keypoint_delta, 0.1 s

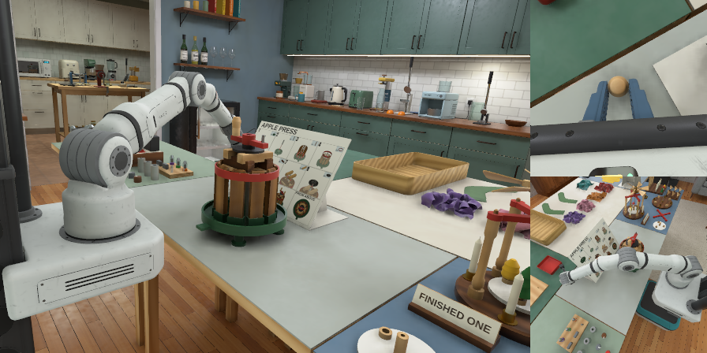R -18 387 1468, 48 86 14, 28 0 -96, 25. Base. Camera 428, 2 26 96, 100 -7 0

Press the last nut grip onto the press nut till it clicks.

R500500500502500490496500510 B500500500
